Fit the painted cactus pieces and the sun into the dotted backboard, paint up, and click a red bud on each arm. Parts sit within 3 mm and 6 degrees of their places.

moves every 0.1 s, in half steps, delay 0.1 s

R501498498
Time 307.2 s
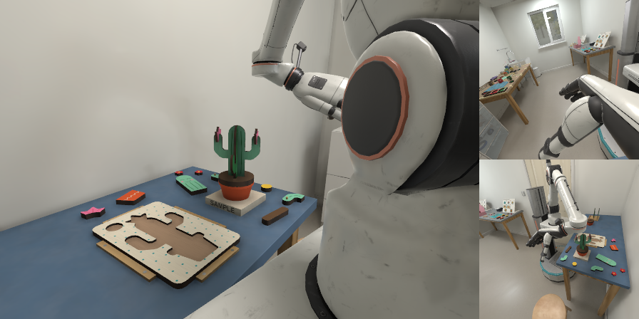C517 R586525443568564535552492415136t521485675i530648677m506649678r482650673l460647646e533438358

B497498500
B488491500
B476482500
B466475500
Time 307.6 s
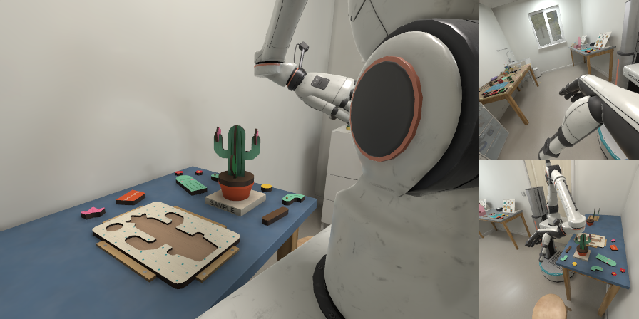C517 R591525442568564535551492415136t521484675i530648677m506649678r482650673l460647646e540438357

B459470500
B455466500
B454465500
B454466500
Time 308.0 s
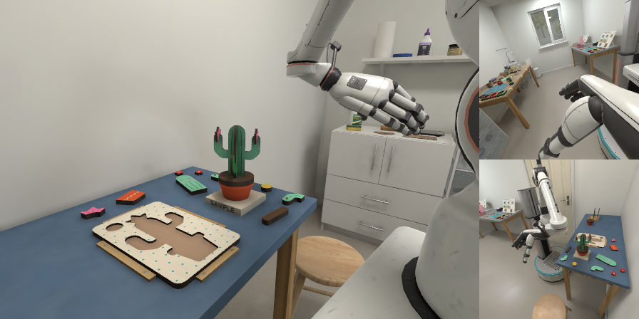C517 R615525437568564535551492415136t521484675i530648677m506649678r482650673l460647646e563438353

B459470500
B468476500
B478484500
B489492500
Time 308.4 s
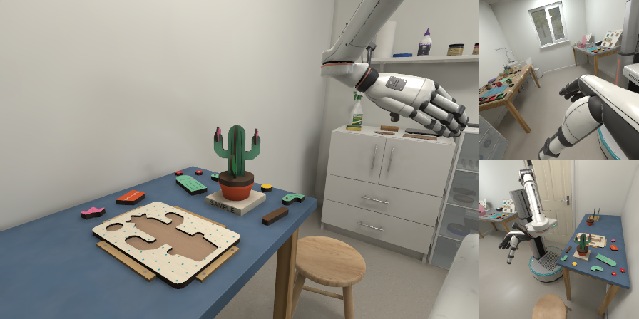C517 R634525434568564536552493415136t521484675i530648677m506649678r482650673l460647646e581438349

hold
hold
hold
hold
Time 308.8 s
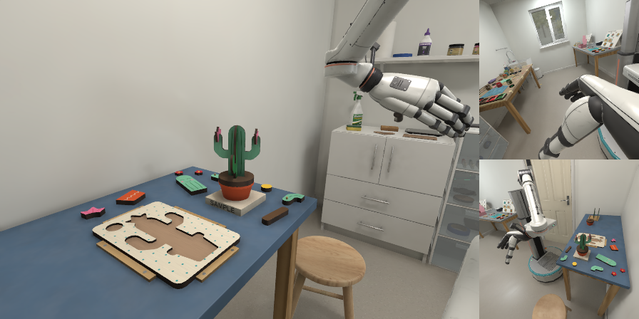C517 R634525434568564535552492415136t521484675i530648677m506649678r482650673l460647646e582438349

hold
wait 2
Ri499500500m500496500
Ri497500500m500472496r500482502l500495503
Ri494500500m501433475r500445491l503462510
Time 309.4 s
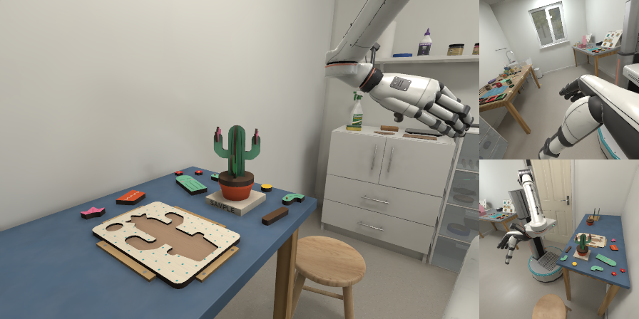C517 R634525434568564535552492415136t521485675i529648677m506638677r482645673l460646647e582438349

Ri493500499m503424442r502415453l509421491
Rm503450438r504433429l510418449
Rm502483459r502473441l505455435
Rm500499486r501496474l500493457
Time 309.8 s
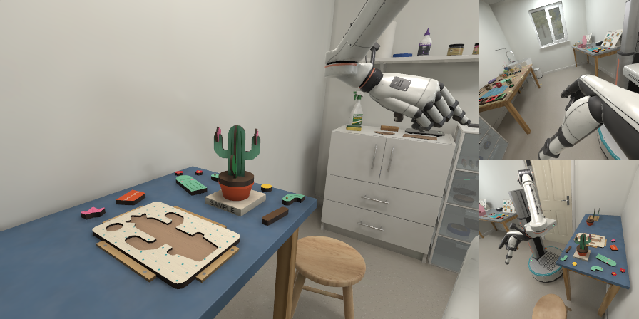C517 R634525434568564535551492415097t521484675i522643678m509562611r485557605l470552603e582438349

Rm500500495l500504485
Rt500501500i500501500r501500494l501501493
R499496511499490502500t500506501i500495500
R500494529498476504500t500511501i500490500r500500496
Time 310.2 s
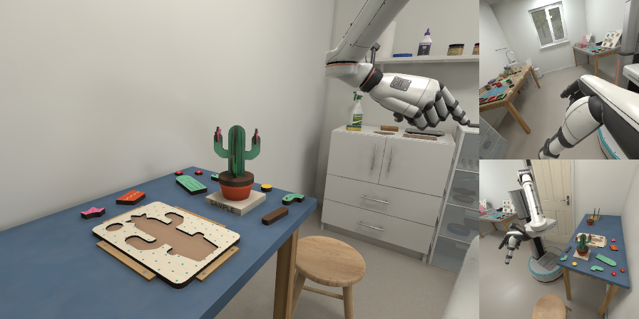C517 R634525435567564537554492416094t522487676i522642678m509562606r486557595l470556585e582438348

R489492539496466505500t500515501i500488500
R475490539496462505500t500513501i500489500
R462484540496462505500t500512500i500488500
R456484539495462506500t500511500i500489500
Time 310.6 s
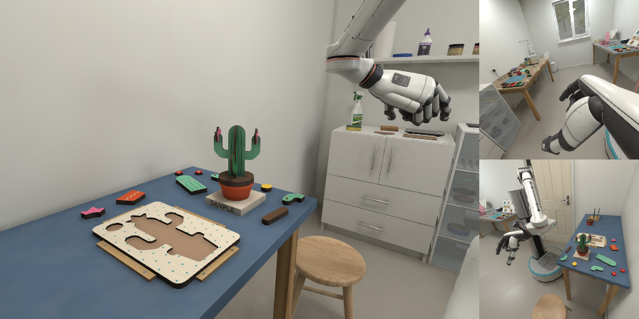C517 R629523445553568551574492433068t522504677i522625678m509562606r486557594l470555585e581434343

R447484539495462506500t500510500i500489500
R442484535496462505500t499510500i499488494
R438484533494462504500t500509499i500490490
R435486532494462504500t500509494i500495492
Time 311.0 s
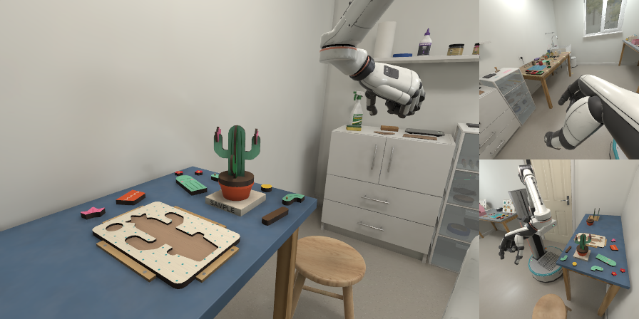C517 R616520454535572560590492457046t521517677i521608672m509562606r486557594l470555585e580431338

R433488531494462504500t500508491i500499498
R430488527495462502500t501509500i501491498m500500498r500500498l500500498
R428488527495462502500t500496505i500500499m500500499r500501500l501500500
R425488525495462502500t500497502m500500501r500500501l500500501
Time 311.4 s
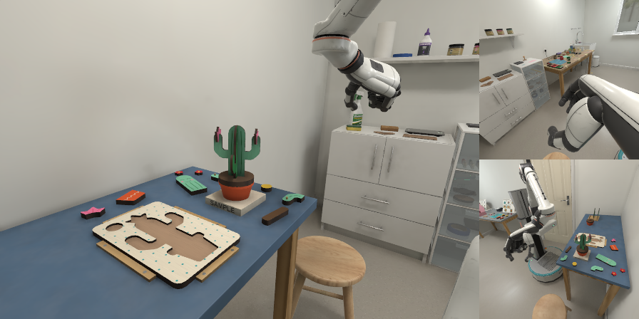C517 R599518461517575563598491485035t522526674i522603668m509562604r486557593l470555584e579429333

R426490521495462502500t498500493i499505501m500500501r500500501l500500501
R425492520493462501500t499502493i500501500
R424494518493462501500t500501495
R423494515493462501500
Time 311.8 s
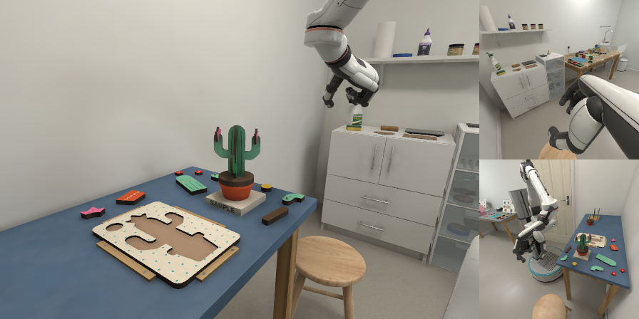C517 R584517466501579562599491509038t521525668i522607668m509562605r486557594l469555585e578427331

R422494511493462501500
R421494510496462500500
R422494508496462500500
R421496505494462499500
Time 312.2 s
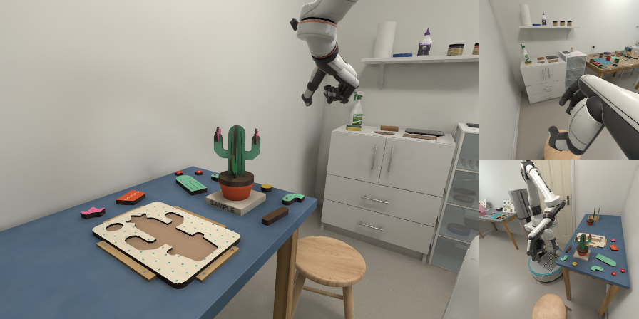C517 R563517469483582555591492540038t522525667i522607668m509562605r486557594l469555585e577426328

R424496502495462497500
R421496499495462497500
R422494497495462497500
R422494497496462498500
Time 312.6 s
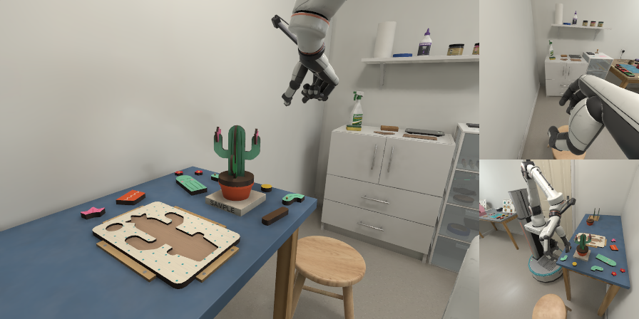C517 R547517469473585546579492561038t522525667i522607668m509562605r486557594l469555585e576426328

R422496493496462498500
R423498491495462497500
R424496489495462496500
R424496487497464497500
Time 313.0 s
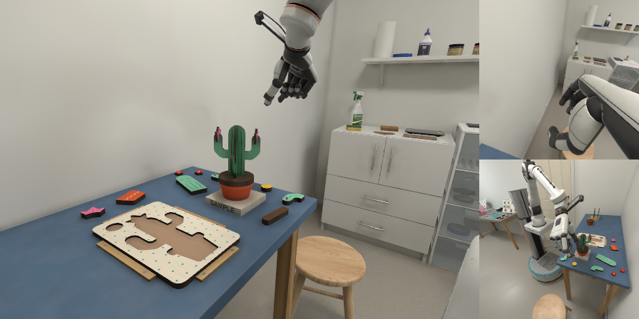C517 R527516467464588532555492583038t522525667i522607668m509562605r486557594l469555585e574427328

R424496483497462497500
R427498482497462497500
R430498481497464497500
R428498480498464495500
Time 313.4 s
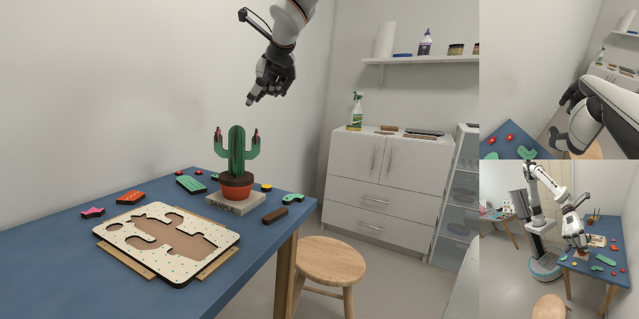C517 R510516463461590519530493595038t522525667i522607668m509562605r486557594l469555585e572428330

R429498478498462495500
R428500476498462495500
R431500473498464495500
R434502472500464496500
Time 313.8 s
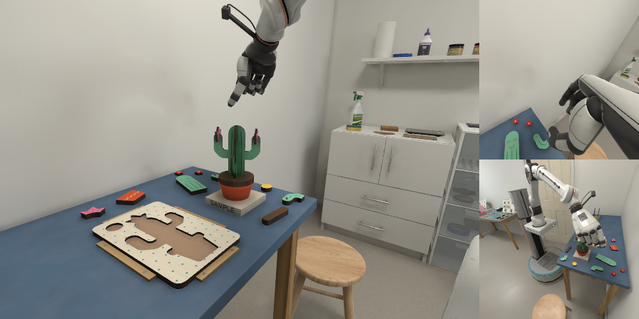C517 R495517457463592507502493600038t522525667i522607668m509562605r486557594l469555585e569430332

R434504472499462497500
R434508472499464497500
R436510471500464496500
R437512469500464496500
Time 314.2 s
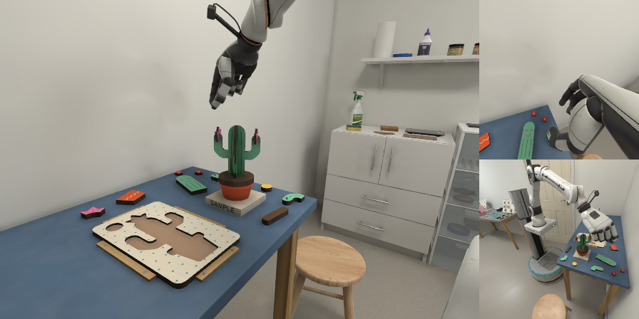C517 R480519451466594497475494597038t522525667i522607668m509562605r486557594l469555585e565433336

R438514467502464496500
R440518468502466496500
R443522467502466496500
R443526467501466498500
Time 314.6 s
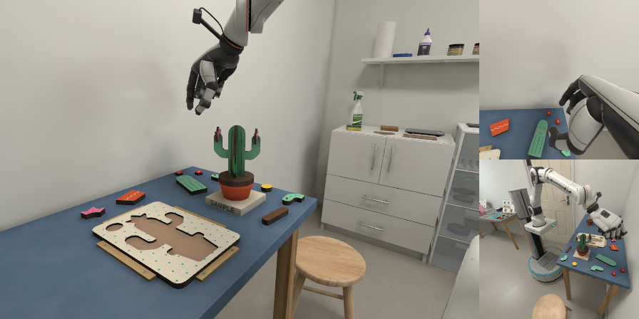C517 R467523444473596491450494586038t522525667i522607668m509562605r486557594l469555585e559437340

R443530467501464498500
R446536469503466497500
R447542467503468497500
R447546467503466497500
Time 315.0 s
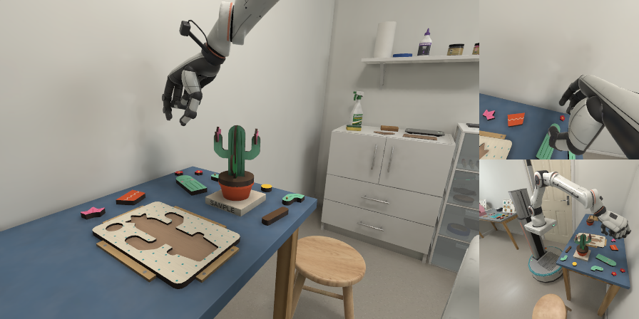C517 R455531437480597487429495570038t522525667i522607668m509562605r486557594l469555585e553444344

R449550468503468499500
R451554467503468499500
R455558468503468499500
R457558469503470499500
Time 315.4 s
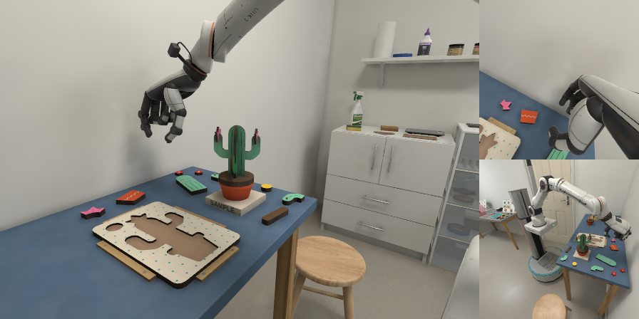C517 R444543430486598486414495550038t522525667i522607668m509562605r486557594l469555585e546453349

R463558470504470500500
R467558472504470500500
R471554476503476499500
R474550484502484501500
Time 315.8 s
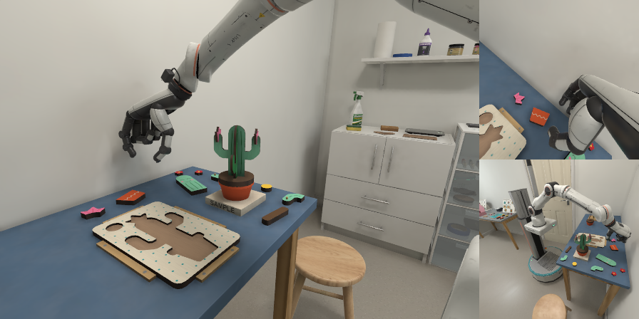C517 R437555425491599486405496530038t522525667i522607668m509562605r486557594l469555585e539463353

R484530491
R495510496
hold
R503498499
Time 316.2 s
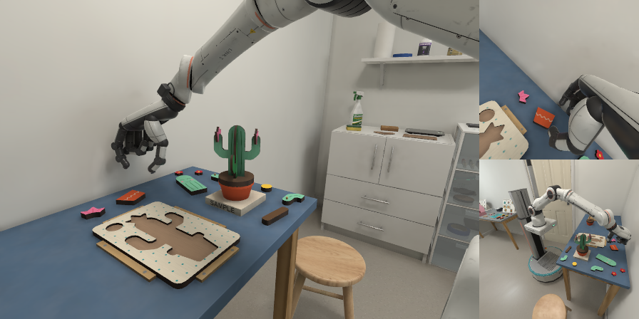C517 R434560424491599486404495528038t522525667i522607668m509562605r486557594l469555585e538466354

R503500499500500500500
hold
R499504497
R493524490
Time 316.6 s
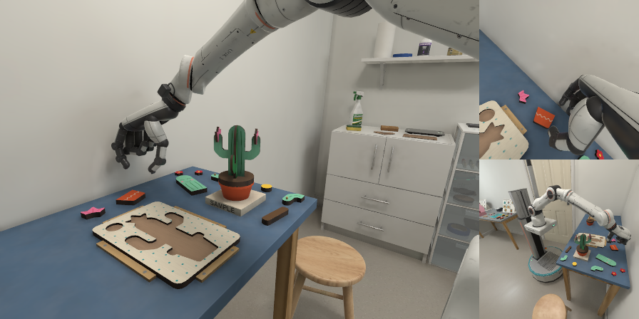C517 R434560424491599486404495528038t522525667i522607668m509562605r486557594l469555585e538467354

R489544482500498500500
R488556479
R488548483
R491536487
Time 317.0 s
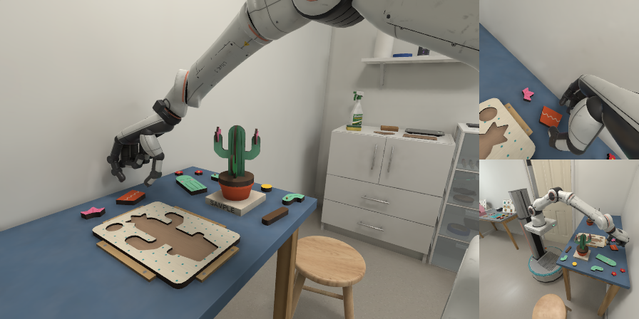C517 R431571420492599486404496527038t522525667i522607668m509562605r486557594l469555585e535471354

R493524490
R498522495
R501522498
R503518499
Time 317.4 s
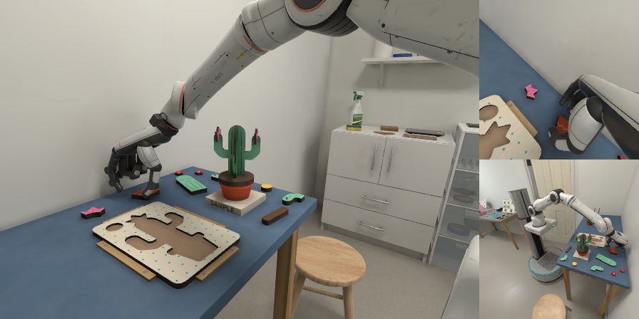C517 R430577419491599486404495527038t522525667i522607668m509562605r486557594l469555585e533474354

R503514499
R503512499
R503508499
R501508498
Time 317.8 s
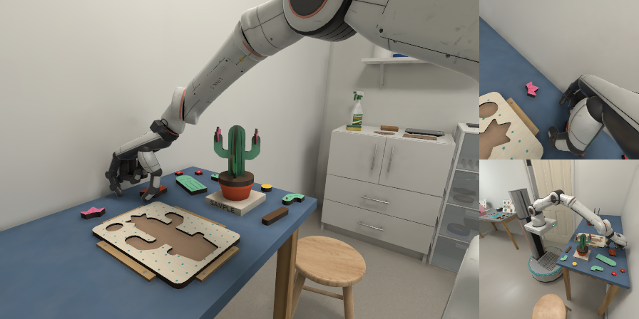C517 R430579419491599486404495527038t522525667i522607668m509562605r486557594l469555585e533475355

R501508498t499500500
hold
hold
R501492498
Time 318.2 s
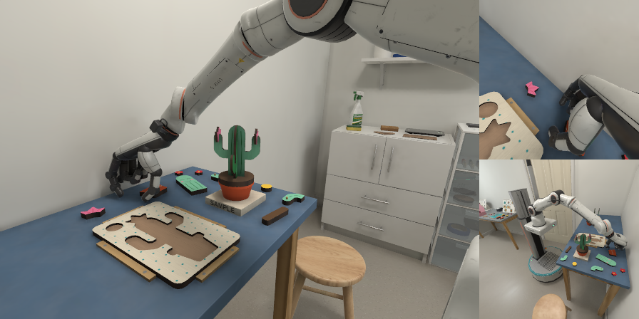C517 R430579419492599486404496527038t522525667i522607668m509562605r486557594l469555585e533475355

R501474498t498500500
R501450498t499500500
R503440499
R502458501t501500500
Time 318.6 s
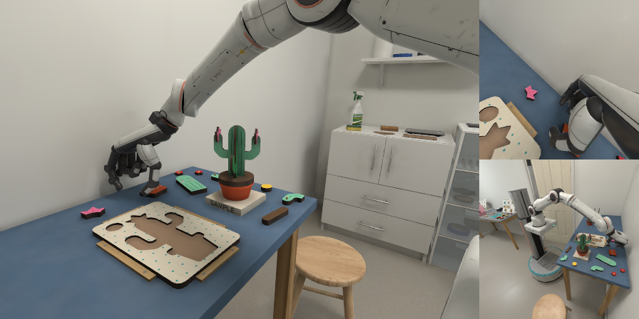C517 R430571419491599487404495527038t521525667i522607668m509562605r486557594l469555585e534470353

R502484501
hold
hold
hold
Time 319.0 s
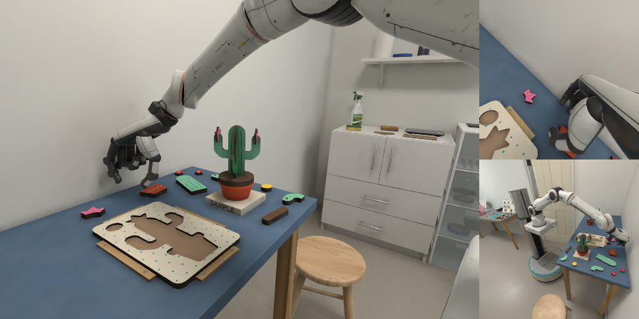C517 R430569419491599486404495527038t521525667i522607668m509562605r486557594l469555585e534470353

hold
R503498497
R503496497
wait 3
R511480505503502499500
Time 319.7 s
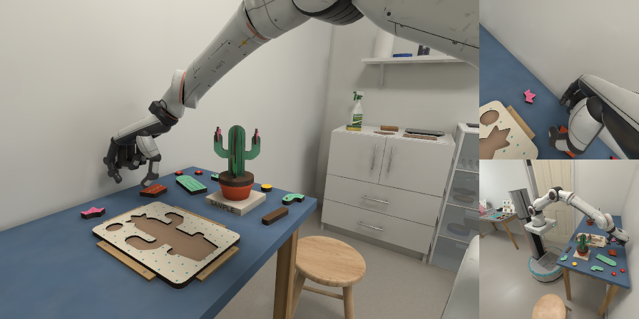C517 R430569419491599486404495527038t521525667i522607668m509562605r486557594l469555585e535469353

R521464512508504497500
R535470525518508495500
R545494532526512492500
R550504534528516491500
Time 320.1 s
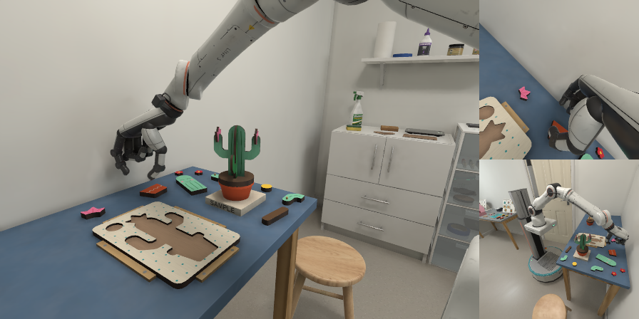C517 R437564424494600499405495532038t521525667i522607668m509562605r486557594l469555585e538461350

R549502533527516488500
R541508530523512489500
R533512524519510491500
R518508513511506494500
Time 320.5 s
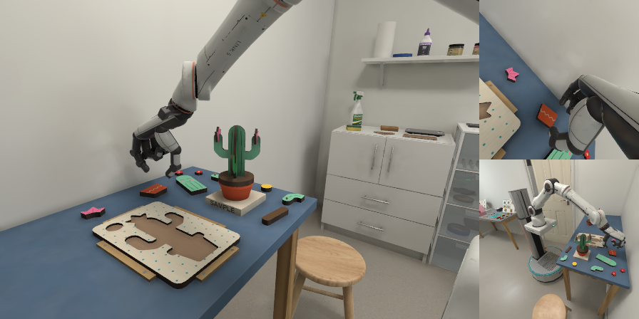C517 R446566432501599515409495541038t521525667i522607668m509562605r486557594l469555585e540455346

hold
R503500499
hold
R501502498
